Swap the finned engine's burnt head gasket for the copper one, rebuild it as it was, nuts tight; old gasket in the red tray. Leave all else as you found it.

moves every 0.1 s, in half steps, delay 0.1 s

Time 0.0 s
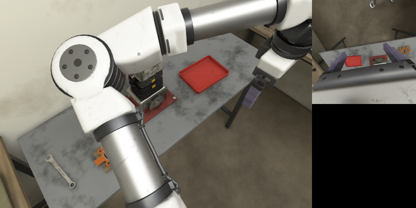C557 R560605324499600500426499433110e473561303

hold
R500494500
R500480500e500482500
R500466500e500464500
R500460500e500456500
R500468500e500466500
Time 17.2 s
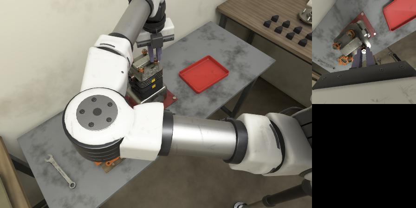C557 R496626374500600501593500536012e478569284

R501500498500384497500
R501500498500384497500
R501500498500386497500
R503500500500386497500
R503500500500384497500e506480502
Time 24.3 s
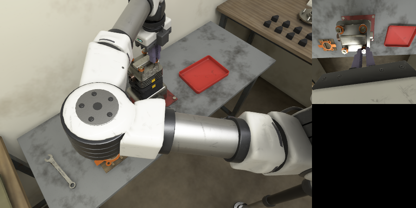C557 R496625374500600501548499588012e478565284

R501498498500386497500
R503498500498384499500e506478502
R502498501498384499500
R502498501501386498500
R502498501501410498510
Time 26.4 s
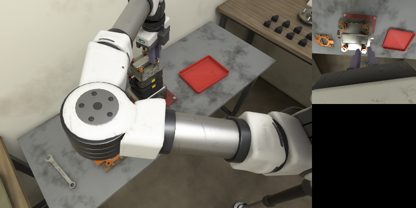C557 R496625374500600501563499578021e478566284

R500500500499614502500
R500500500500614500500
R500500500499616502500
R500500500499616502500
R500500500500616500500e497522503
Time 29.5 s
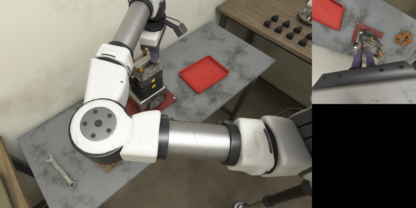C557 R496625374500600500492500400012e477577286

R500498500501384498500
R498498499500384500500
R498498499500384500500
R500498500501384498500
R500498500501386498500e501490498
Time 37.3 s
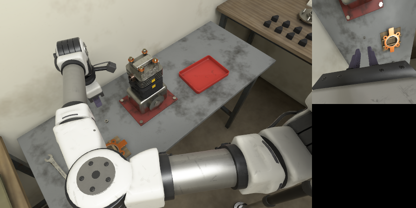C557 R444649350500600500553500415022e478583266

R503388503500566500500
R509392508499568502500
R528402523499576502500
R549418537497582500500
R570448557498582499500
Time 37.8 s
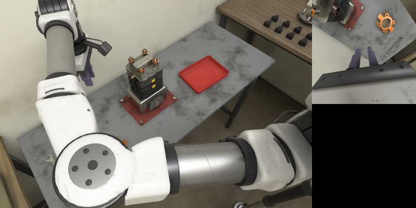C557 R448622353499600501494501400022e479570267

R582476567500576500500
R587498570500570500500
R586506569500564500500
R578512566500556500500
R566518556500546500500
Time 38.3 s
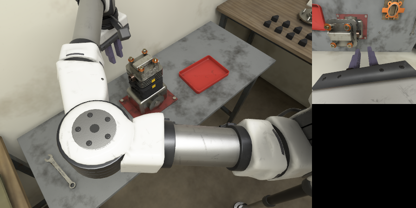C557 R468618370500600500436500423022e478568278

R542528534500530500500
R520534516500514500500
R505534504500504500500
R502526501500502500478
R500514500
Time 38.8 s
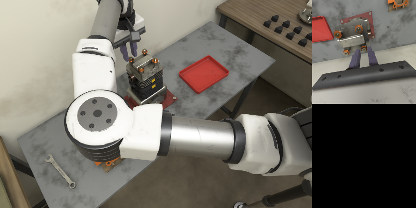C557 R476626376500600500423500437022e477572285

R500504500
hold
hold
hold
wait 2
R498500499500452500500e500504497
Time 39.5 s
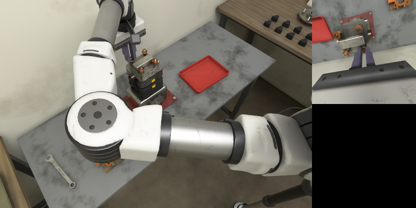C557 R476626376500600500422500437012e477572285

R498500499501406498500
R500500500501382498500
R500500500501382498500
R500500500501382498500
R498500499500382497500
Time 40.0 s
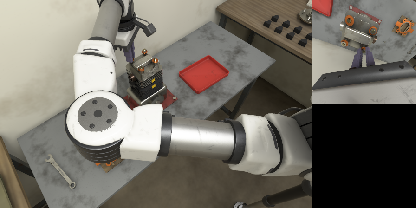C557 R476626376500600500483500401012e477571285

R498500499500380497500
R498500499501380498500
R498500499501380498500
R498500499501382498500
R498500499501382498500
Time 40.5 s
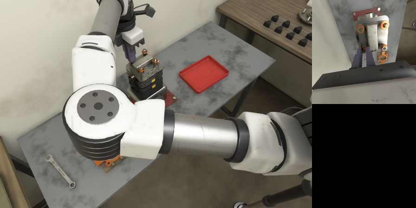C557 R476626376500600501576500435012e478567285

R500500500498380499500
R500500500500380497500
R500500500500382497500
R500500500501382498500
R500500500500380500500
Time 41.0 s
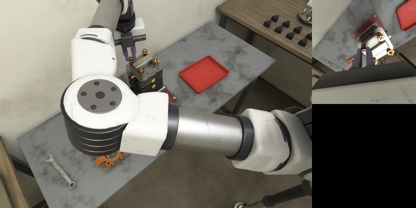C557 R476626376500600501595500533012e479562285

R500500500501380498500
R500500500501382498500
R500500500500382497500
R500500500500382497500e502494501
R500500500501380498500e496510499
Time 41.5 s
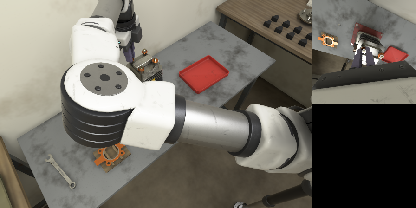C557 R476626376500600500510500600012e481555286

R500500500501380498500
R500500500501382498500e500502500
R500500500501390498510e498506499
R500500500501426498509
hold
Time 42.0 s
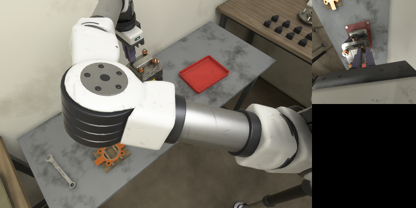C557 R476626376500600500427500568012e481556285

hold
R500500500500508500500
R500500500500544500500
R500500500499586502500
R500500500499610502500
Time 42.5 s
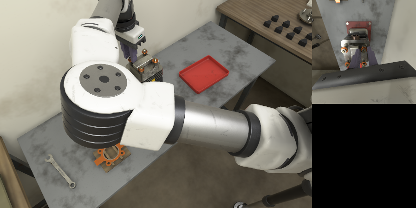C557 R476626376500600501431500572021e480558285

R500500500499616502500
R500500500499616502500
R500500500500616500500
R500500500500616500500
R500500500500616503500
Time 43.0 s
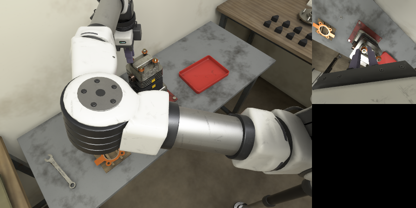C557 R476626376500600500514500599021e479562285

R500500500500614503500
R500500500499614502500
R500502500499616502500e494526501
R500500500500616500500
R500500500500616500500
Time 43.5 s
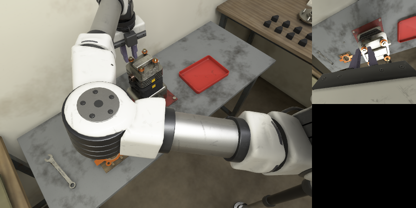C557 R476626376500600500591500541021e478567285

R500500500499616502500
R502500501500616503500
R500500500500614503500
R498500499499614502500
R500500500499616502500
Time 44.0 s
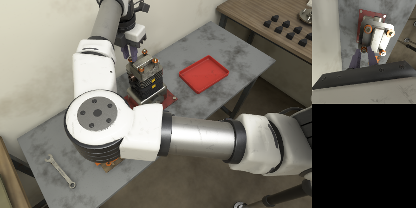C557 R476626376500600501578501437021e477572285

R500500500500616500500
R500500500500616500500
R500500500499616502500
R500502500499616502500
R500500500499616502500
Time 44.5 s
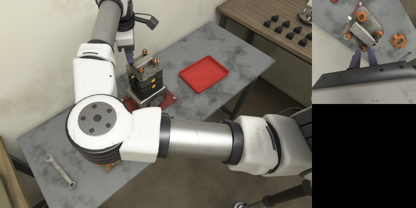C557 R476626376500600500488500401021e477574285

R500500500500614503500
R500500500500614503500
R500500500500608500479
R500500500500572500500
hold
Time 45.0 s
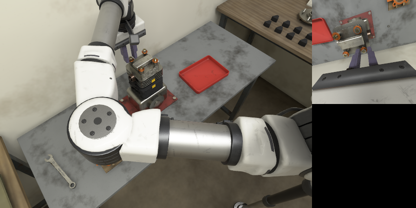C557 R476626376500600500412501453021e477576285

hold
hold
hold
R498500499500494500500
R498500499500456500500
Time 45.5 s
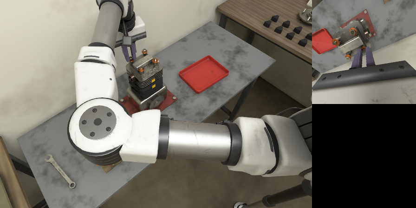C557 R476626376500600501409500458012e477576285

R498500499498414499500e500500503
R500500500498388499500
R500500500500384500500
R498500499500384500500
R498500499501384498500
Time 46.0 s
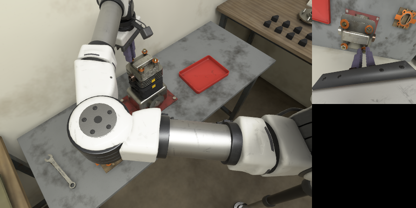C557 R476626376500600500475500403012e477575285

R498500499501384498500
R498500499501384498500
R498500499501384498500
R498500499501384498500
R498500499500384497500
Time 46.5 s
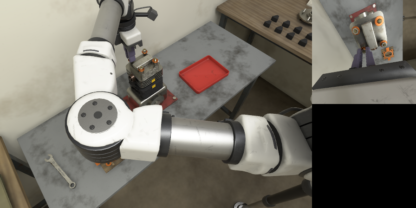C557 R476626376500600501569501428012e477572285

R498500499500384497500
R498500499500386497500e501492498
R498500499500386500500
R498500499500384500500
R498500499500384500500
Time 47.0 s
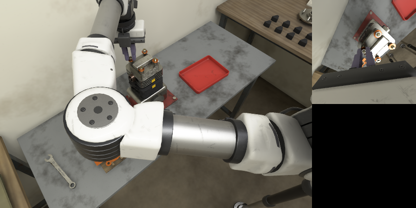C557 R476626376500600501600500509012e478569285

R498500499500384497500
R500500500500384497500
R500500500501384498500
R500500500500384500500
R500498500501384498500e503486500
